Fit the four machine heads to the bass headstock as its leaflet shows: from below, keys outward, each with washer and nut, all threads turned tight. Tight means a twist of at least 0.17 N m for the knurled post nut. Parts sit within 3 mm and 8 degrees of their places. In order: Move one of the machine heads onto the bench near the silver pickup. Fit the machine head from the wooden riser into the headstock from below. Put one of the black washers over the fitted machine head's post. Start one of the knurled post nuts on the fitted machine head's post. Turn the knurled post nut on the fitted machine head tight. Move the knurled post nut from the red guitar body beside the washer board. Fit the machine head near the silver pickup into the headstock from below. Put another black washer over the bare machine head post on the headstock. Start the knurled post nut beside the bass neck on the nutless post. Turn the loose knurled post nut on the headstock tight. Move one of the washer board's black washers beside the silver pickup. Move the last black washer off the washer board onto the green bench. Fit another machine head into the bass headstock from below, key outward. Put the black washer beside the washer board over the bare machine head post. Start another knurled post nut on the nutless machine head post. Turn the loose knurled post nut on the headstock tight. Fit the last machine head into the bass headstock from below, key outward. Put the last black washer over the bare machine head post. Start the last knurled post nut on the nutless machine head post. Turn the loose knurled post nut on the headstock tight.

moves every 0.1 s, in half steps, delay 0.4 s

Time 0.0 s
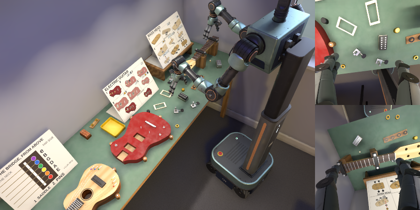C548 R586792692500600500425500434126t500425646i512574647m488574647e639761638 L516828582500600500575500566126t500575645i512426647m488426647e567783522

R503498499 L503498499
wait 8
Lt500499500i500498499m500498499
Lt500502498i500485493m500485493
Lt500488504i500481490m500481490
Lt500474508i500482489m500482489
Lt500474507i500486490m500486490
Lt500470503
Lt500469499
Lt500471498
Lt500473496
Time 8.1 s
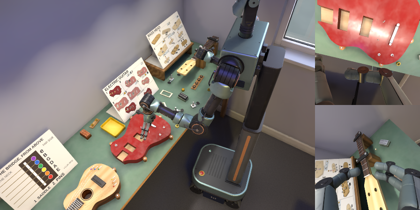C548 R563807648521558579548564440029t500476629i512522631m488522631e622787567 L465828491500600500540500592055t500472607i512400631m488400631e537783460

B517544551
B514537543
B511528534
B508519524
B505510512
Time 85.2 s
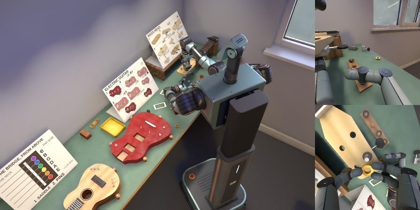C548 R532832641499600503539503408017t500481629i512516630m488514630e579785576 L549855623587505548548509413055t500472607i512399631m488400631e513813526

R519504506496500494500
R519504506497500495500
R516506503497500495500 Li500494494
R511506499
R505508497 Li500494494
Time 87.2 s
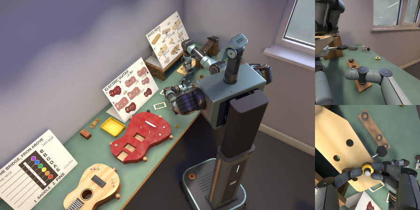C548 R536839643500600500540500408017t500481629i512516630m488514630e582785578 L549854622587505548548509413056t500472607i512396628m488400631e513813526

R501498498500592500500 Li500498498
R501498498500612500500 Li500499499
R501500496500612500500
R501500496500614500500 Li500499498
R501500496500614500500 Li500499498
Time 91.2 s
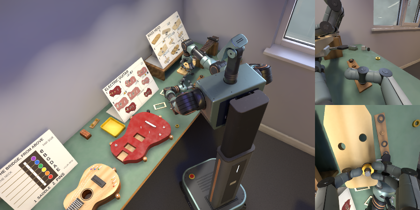C548 R536839643500600499575500434018t500481629i512517630m488514631e582785578 L549855623587505548548509413055t500472607i512399630m488400631e513813526

R503496497500386500500m500502500 Li500501500
R503496497500386500500t500501500 Li500496496
R502498494500384500500t500501500 Li500495495
R501496496500388500500m500501500 Li500498497
R503498497500388500500
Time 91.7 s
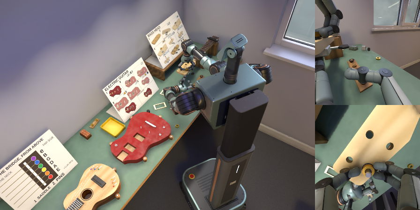C548 R535840643500600500598500522026t500477629i512520631m488519631e582785578 L548854623587505549548509413054t500472607i512401632m488400631e513813526

R503496497499386502500 Li500498498
R501498496499386502500 Li500495496
R501496496500388500500 Li500500501
R501496496500384500500 Li500504504
R501496496500384500500 Li500506506
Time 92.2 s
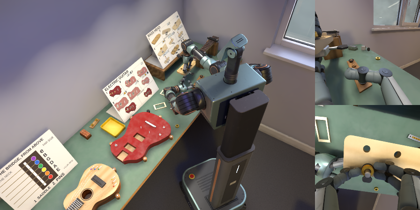C548 R535840643501600500530500595026t500478629i512520631m488521631e582785578 L549855623587505548548509413055t500472607i512400630m488400631e513813526

R503498497500388500500 Li500506506
R503498497500388500500 Li500504503
R504498495500386500500 Li500501501
R504496495500388500500 Li500497497
R501496496500386500500 Li500494494
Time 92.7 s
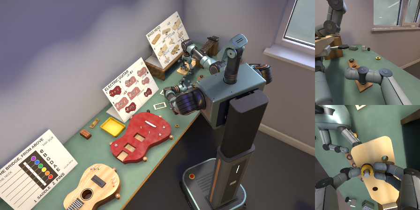C548 R535839643500600500432500574026t500478629i512520631m488521631e582785578 L548854623587505548548509413054t500472607i512401633m488400631e513813526

R501496496499388502500 Li500494494
R501496496499386502500
R503498497500388500500
R503498497500388500500 Li500493494
R501498496500386500500
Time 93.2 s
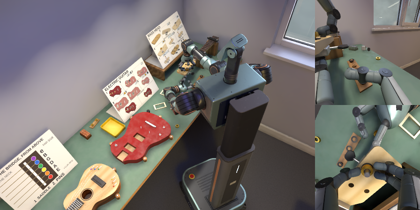C548 R536839643501600500402501480026t500478629i512520631m488521631e582785578 L549854623587505549548509413054t500472607i512402633m488400631e513813525

R501496496500386500500
R501496496500384500500 Li500494494
R501496496500396500500 Li500494494
R501498496502438501500 Li500494494
R501498496502478501500 Li500494494
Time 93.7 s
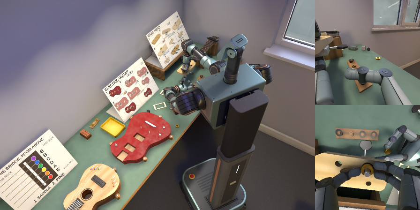C548 R536840643500600499467500405026t500478629i512520631m488521631e582785578 L549855622587505548548509413055t500472607i512400631m488400631e513813526

R504498495500496500500
hold
hold
R501496496500496500500t500505500i500495500m500495500
R501496496500494500500
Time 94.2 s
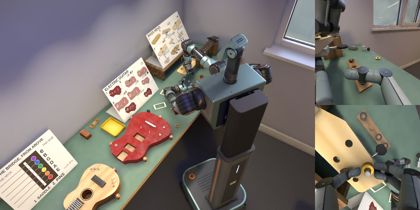C548 R535839643500600500536500407026t500478629i512520631m488521631e582785578 L549855623587505548548509413056t500472607i512398630m488400631e513813526

R501498496i500495500m500495500
R501500496500506500500t500498500i500495500m500495500
R501498496500546500500t500504497i500496498m500496498
R501498496500588500500t500509494i500493496m500494496
R501498496502610501500t500514492i500491494m500491494
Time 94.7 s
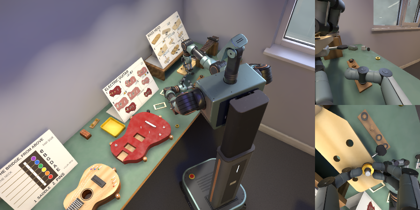C548 R536839643501600500539500408019t500481630i512517631m488517631e582785578 L549855623587505548548509413056t500472607i512397629m488400631e513813526

R501496496502612501500t500509495i500494496m500494496
R502496494500612500500i500493497
R502496494500614500500t500506497i500495498m500495498
R499496496500616500500t500507496i500494497m500495497
R499496496500614500500t500508496m500494497
